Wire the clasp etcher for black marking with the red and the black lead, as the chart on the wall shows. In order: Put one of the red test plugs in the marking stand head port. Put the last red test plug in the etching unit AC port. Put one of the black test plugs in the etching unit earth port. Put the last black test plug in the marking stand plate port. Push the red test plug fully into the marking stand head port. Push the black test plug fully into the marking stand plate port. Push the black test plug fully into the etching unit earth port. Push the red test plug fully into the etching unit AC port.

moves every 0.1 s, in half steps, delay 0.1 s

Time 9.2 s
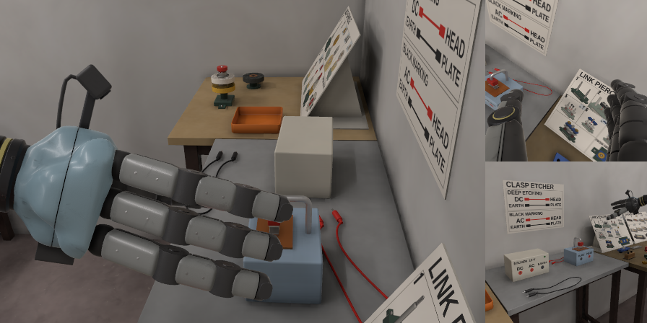C528 R493562337591538516529468410152t500408676i530590678m500590678r470590678e394426330

hold
Ri500503499r500503499
Ri500513494r500513494
Ri500520490r500520490
Ri500528482r500528482
Ri500522485r500522485
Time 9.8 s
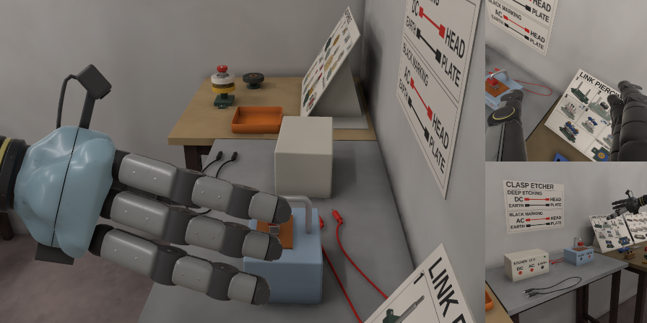C528 R493562337591538516529468410152t500408676i530609669m500590678r470609669e394426330

Ri500515489r500515489
Ri500508494r500508494
hold
hold
Re506498506
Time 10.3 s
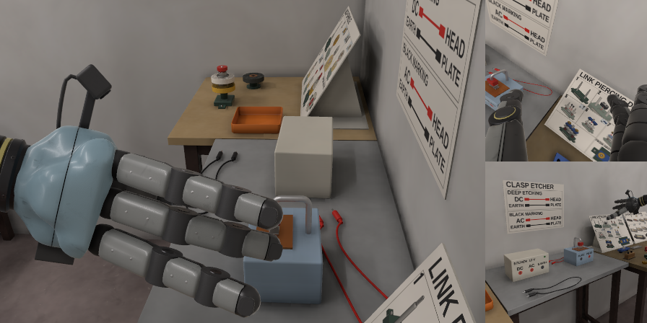C528 R493562337591538516529468410152t500407676i530624657m500590678r470624657e394426330

Re514496514
Re520494519
Re520494522
Re520496522
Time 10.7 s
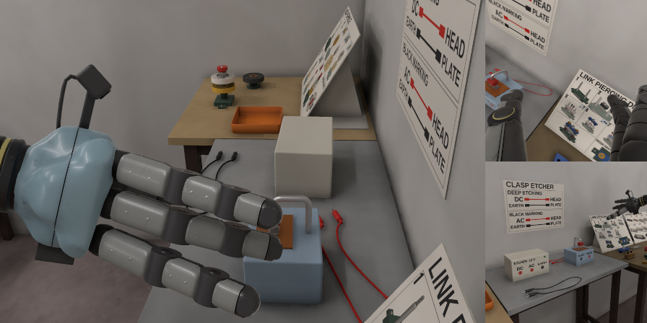C528 R493562337591538517529468410152t500407676i530625657m500590678r470625657e398425334

Re520496522
Re522496521
Re522496521
Re522496521
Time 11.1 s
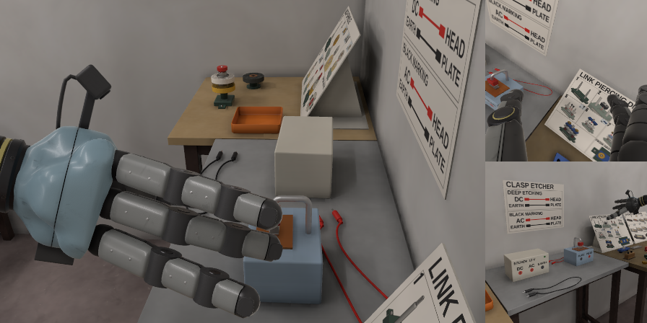C528 R493562337591537517529468410152t500407676i530625657m500590678r470625657e402424339

Re519498521
Re519498521
Re519498521
Re520498519
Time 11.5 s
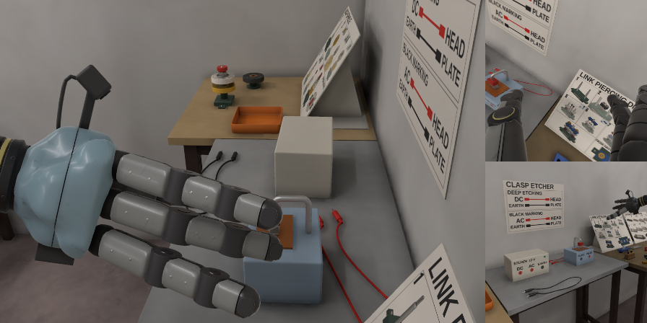C528 R493562337591538517529468410152t500407676i530625657m500590678r470625657e406424343

Re520498519
Re520498519
Re519500521
Re519500521
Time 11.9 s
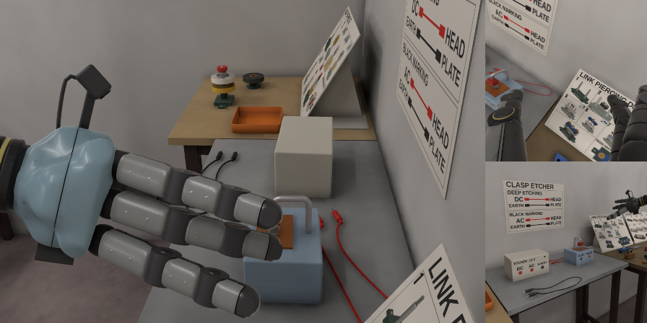C528 R493562337591538517530468410152t500407676i530625657m500590678r470625657e410424347

Re519500521
R500498500e520500519
Re520500519
Re520502519
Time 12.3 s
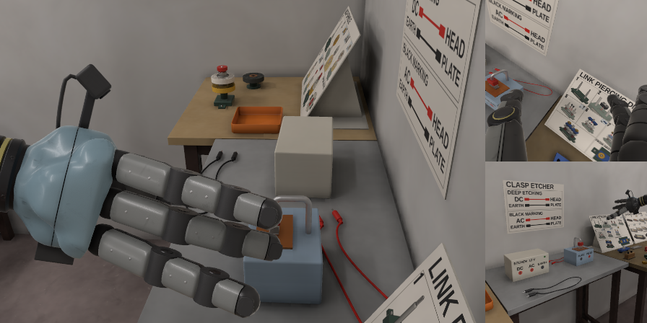C528 R493562337591538517530468410152t500407676i530625657m500590678r470625657e415424351

Re520504519
Re522504521
Rt500501500m500499500e520504522
R503502506493498502500t500504500m500496500
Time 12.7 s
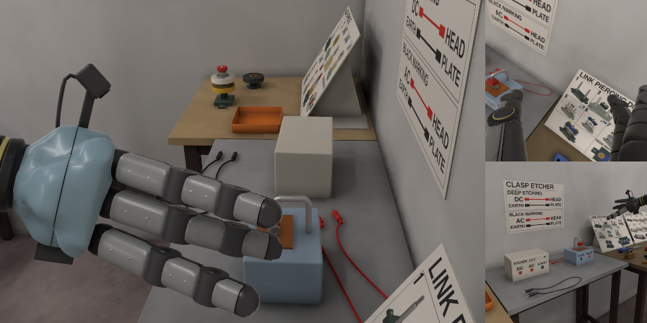C528 R493562337591538517530468410152t500407676i530625657m500590678r470625657e419425356

R507504513485496505500t500508500m500492500
R510504518479492507500t500510500m500490500
R512506522473490510500t500511500m500490500
R515506525471488513500t500509499m500490499
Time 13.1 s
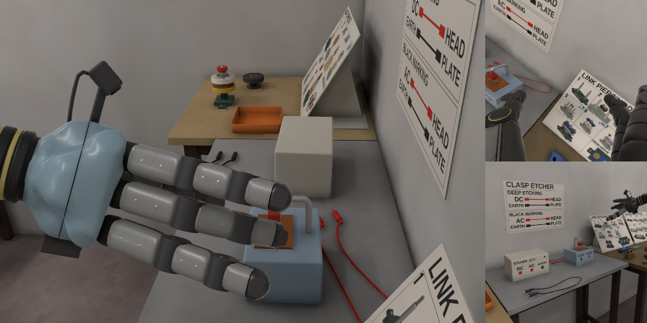C528 R495563340589543516535459416141t500417676i530625657m500580679r470625657e418422362

R515506528469486515500t500507499m500490499
R516506529468484513500t500506499m500490499
R517508528468484513500t500506500m500489500
R517508528468484513500t500507500m500489500
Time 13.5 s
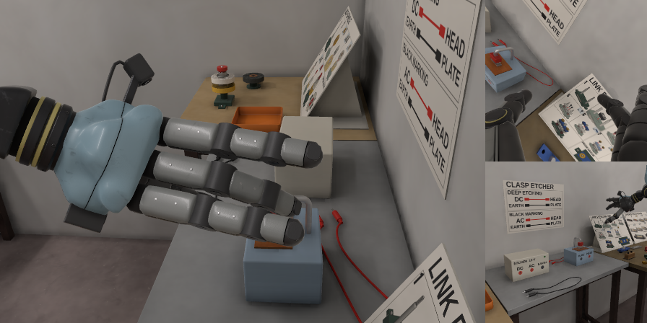C528 R498565346583555514548445432119t500425676i530625657m500568678r470625657e414419371

R516506529469482515500t500508500m500488500
R515506531469480515500t500509500m500488500
R515506531471480513500t500509500m500488500
R515506531471478513500t500509500m500488497
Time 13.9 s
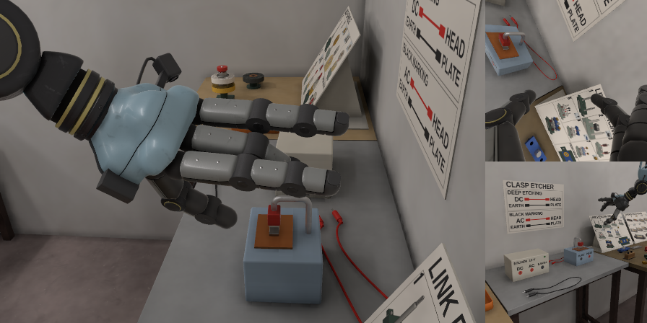C528 R502567352575565511562437454097t500434676i530625657m500554678r470625657e411417378

R513506532472478515500t500509500m500488492
R513508532473478513500t500509500m500489487
R513508532473476513500t500509500m500490486
R513508532475474512500t500509500m500490490
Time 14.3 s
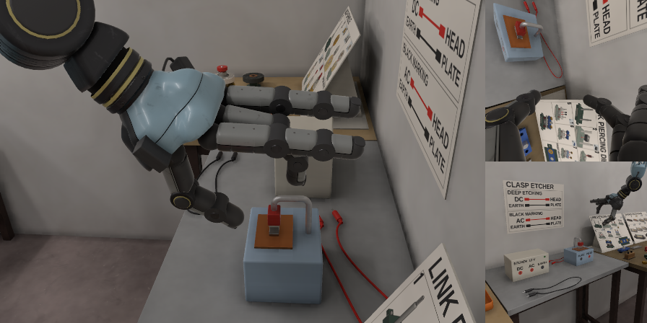C528 R505568359566574508574436479072t500443676i530625657m500538668r470625657e410416383

R512508534475474512500t500510496m500490495
R513508535475474512500t500511490m500490498
R512508537476474510500t500512485m500494499
R510508535478472512500t500511485m500494499
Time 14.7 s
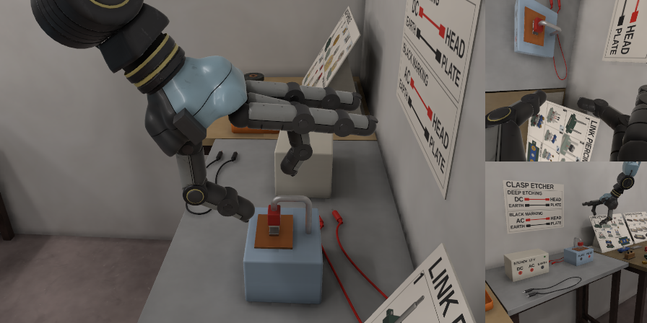C528 R507570366558581506581441507047t500456671i530625657m500527660r470625657e411416387

R510508535478470512500t500510490m500497500
R510508535479470510500t500508495
R511508538480470509500t500507499e512504520
R509510537480470509500t500506500e516506535
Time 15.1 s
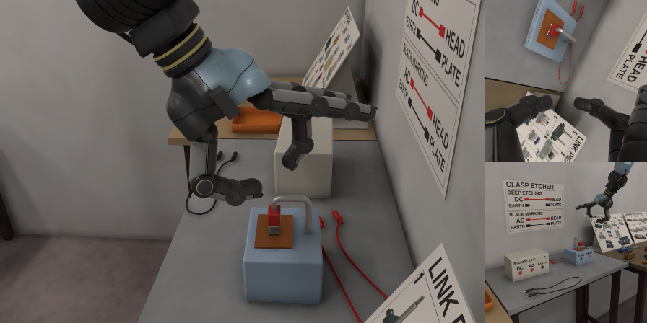C528 R509572374551586504580451534032t500468657i530625657m500523660r470625657e412417389

R511510538480470509500t500505501e518508539
R509510537483470509500t500502500m500498499e516508541
R508510535483468509500t500504499i500497502m500494497r500497502
R509510537482468507500t500501500i500499500m500499500r500499500
